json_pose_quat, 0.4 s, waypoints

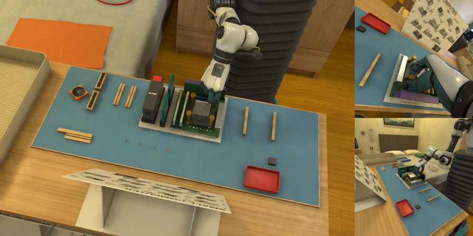R 444 -310 99, 1 1 -100, 85 -53 0, 10, tips 14 34 124, 23 59 125, 6 58 126, -10 41 58, -21 40 52. Base. Camera 1174 -599 1113, -54 12 -83, 14 99 5
{"arm": {"position": [0.444, -0.310, 0.099], "rotation": [0.004, -0.876, -0.483, -0.006], "gripper": 0.010, "thumb": [0.014, 0.034, 0.124], "index": [0.023, 0.059, 0.125], "middle": [0.006, 0.058, 0.126], "ring": [-0.010, 0.041, 0.058], "little": [-0.021, 0.040, 0.052]}, "base": [0.000, 0.000, 0.000]}

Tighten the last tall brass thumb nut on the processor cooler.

{"arm": {"position": [0.445, -0.309, 0.100], "rotation": [0.001, -0.997, -0.083, -0.003], "gripper": 0.000, "thumb": [0.017, 0.048, 0.120], "index": [0.023, 0.052, 0.122], "middle": [0.006, 0.049, 0.122], "ring": [-0.011, 0.041, 0.057], "little": [-0.022, 0.042, 0.051]}}
